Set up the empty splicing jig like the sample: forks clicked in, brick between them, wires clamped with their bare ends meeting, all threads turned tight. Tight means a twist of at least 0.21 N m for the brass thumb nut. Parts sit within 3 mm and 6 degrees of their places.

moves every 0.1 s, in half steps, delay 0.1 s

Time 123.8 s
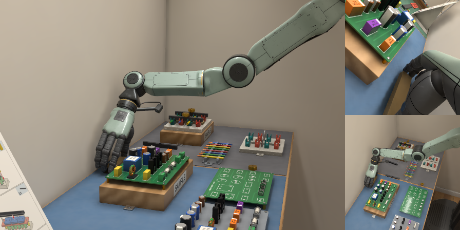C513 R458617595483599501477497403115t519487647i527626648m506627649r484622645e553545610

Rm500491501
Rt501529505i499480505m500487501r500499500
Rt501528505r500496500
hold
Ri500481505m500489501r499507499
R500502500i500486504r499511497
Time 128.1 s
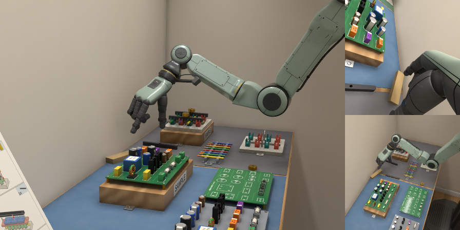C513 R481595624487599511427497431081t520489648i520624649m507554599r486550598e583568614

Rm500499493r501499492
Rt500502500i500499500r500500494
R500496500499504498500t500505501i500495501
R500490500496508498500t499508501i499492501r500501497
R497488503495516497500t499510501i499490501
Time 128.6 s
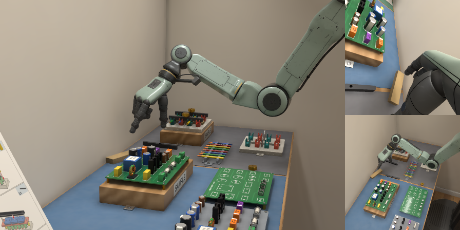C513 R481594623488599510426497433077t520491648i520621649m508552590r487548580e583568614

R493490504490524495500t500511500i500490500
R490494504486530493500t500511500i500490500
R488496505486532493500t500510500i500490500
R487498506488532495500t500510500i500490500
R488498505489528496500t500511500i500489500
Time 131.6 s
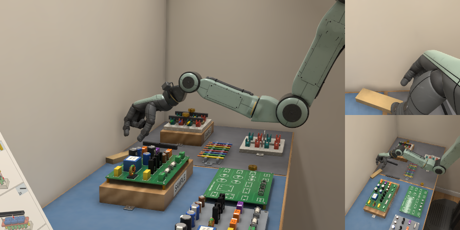C513 R469605628464588469423491564026t519525648i520588650m508553590r487549579e597575605

R502514499501500502500
hold
hold
R498514501
R497528500
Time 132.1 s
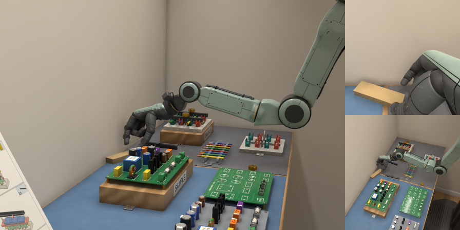C513 R469611627463588470423490563026t519525648i520588650m508553590r487549579e598576605

R499532498
R500528500
R500518500
hold
hold
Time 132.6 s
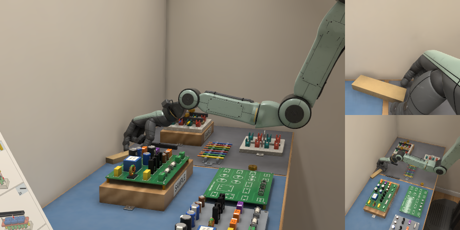C513 R469617627463588469423490563026t520525648i520588650m508553590r487549579e598576605

Rt499499501
Rt499500501
Rt499504500i500497500
Rt499505500
R500508500i500496501
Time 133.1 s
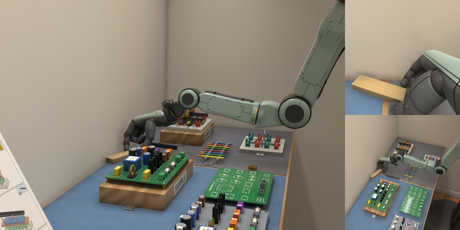C513 R469617627463588469423490563025t520526649i520587650m508553590r487549579e598576605

Rt499505500i500497500
Rt499505500i500496500
Ri501494500
Rt498505500
Rt498505500i500495500
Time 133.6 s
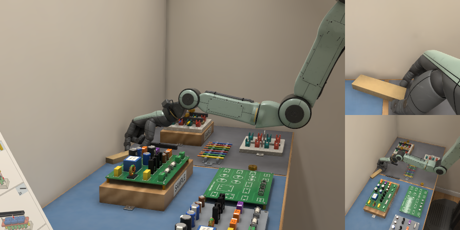C513 R469617627463588469423490563018t521530649i521581651m508553590r487549579e598576605

Rt499506499i500495499
Rt500515496i502486496m500500497r500500497
Rt501524492i504478492m500500496r500500496
Rt501526492i504476492
Rt500527492i503476492m500500496r500500497
Ri503476492m500500496r500500497
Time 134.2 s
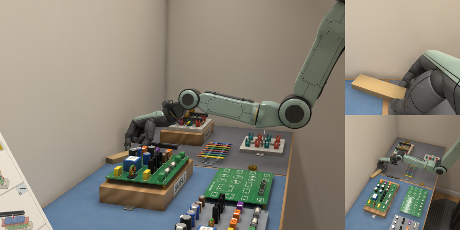C513 R469617627463588469423490564015t522532649i521578650m508553586r487549576e598576605

Rr500500497
Rm500500496r500501497
R501504502m500500496r500501497
R511502506
R523498512m500500497r500501497
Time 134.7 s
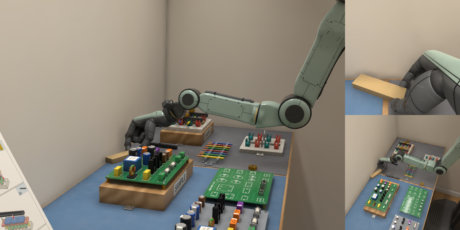C513 R469617628463588469423490564015t522532649i520579650m508553580r487550571e599576605

R536498517
R542498521t501523493i504479493m500501497r500501498
R542498521t501520495i503482495r500501498
R542500521t501513497i502489497m500501498
R542500521r500501499
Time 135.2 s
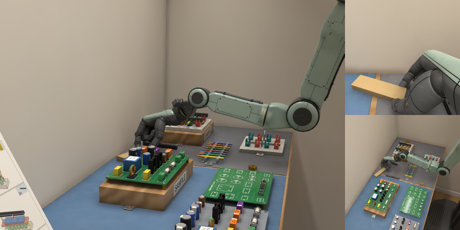C513 R478617632463588470424490564015t520532649i521579650m508554576r487551568e606578604

R540500521
R536500517
R529500515
R515502508
R504502505
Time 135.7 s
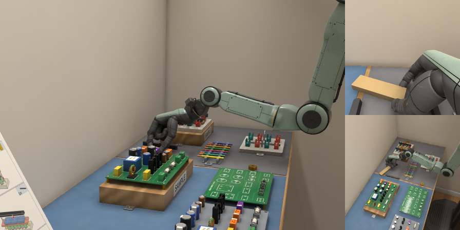C513 R488617637463588470424490564016t521532649i521580650m508554575r487552567e613580603

hold
R500500500
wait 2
R500502500t500506499i500494499
Rt500499500i500499500
Ri500501500
Rt500499500
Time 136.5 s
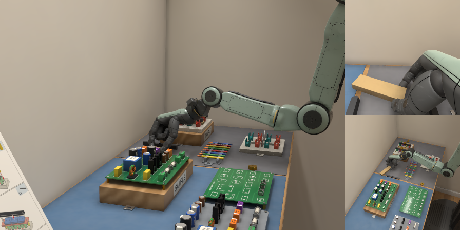C513 R489617638463588470423490564017t521531649i520580650m508554575r487552567e614580603

R499500498t499499500i500501500
R499496498t499498500
R500484500t500494500i500504500m500500501r500500501
R500474500t500491500i500508500m500499506r500498506
R500472500t499493500i499507500m500499507r500497508
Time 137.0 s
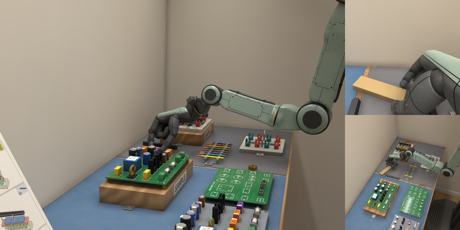C513 R489615638463588470423490564023t520527649i520584650m508554576r487552568e613580603

R500476500500498500500t499497500m500500507r500497508
R498482501503486497500m500500507r500499506
R497486500505476493500m500500507r500500505
R496488498508470493500m500499506
R494488500508466493500m500500502r500500502
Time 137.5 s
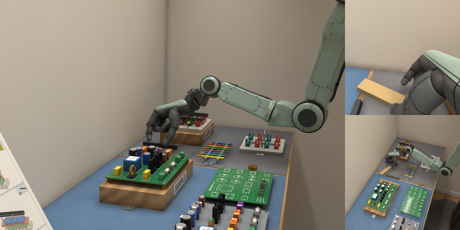C513 R489609637471590468414490550030t520522649i519590650m508553588r487549579e609579606

R495488497508466493500m500500501
R492486494509466495500
R492490491509466495500m500500501
R492492491509466495500
R492494491510464496500
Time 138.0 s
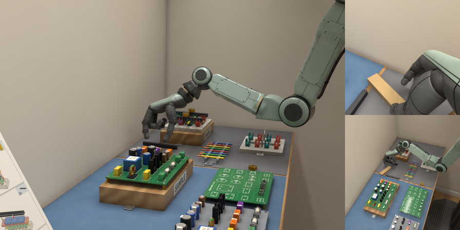C513 R488607636485594468403492522030t520522649i519590650m508552589r487548580e601576611

R489494491510466496500
R491496489510466496500
R492498488510468499500
R492498491507472499500
R493498492507478499500
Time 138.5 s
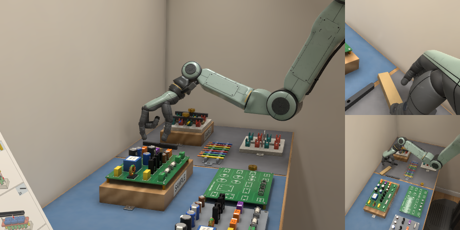C513 R486606633497597476401494487030t520522649i519590650m508552589r487548580e591571617

R496500493506480500500
R496500493506480500500
R493498492508476501500
R491498489510470502500
R492500488507470502500
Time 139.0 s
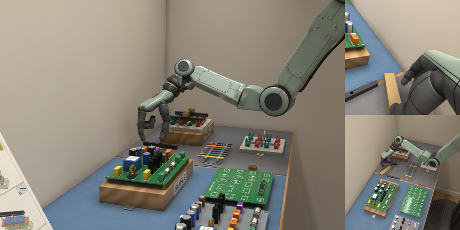C513 R484606632501598482406495467030t520522649i519590650m508552589r487548580e587569618

R494500490507474502500
R496498493507480502500
R498500494504484502500
R496500493505480503500
R494500490508474503500
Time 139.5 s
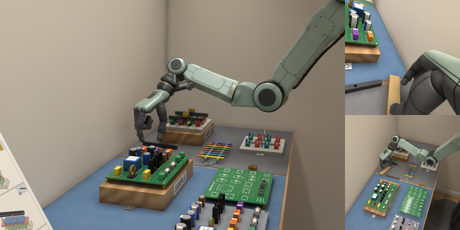C513 R483606629502599488415496447030t520522649i519590650m508552589r487548580e581566619

R494502490508468503500
R494504490508466503500
R495504491508470506500
R498506494505474506500
R499510496503484503500
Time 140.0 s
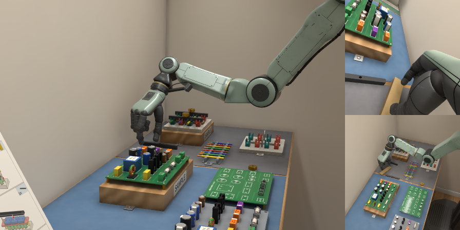C513 R481607627499600497436497423030t520522649i519590650m508552589r487548580e575562621

R499512498501492502500
R500510500
hold
hold
hold
Rt500498500i500504499m500500501
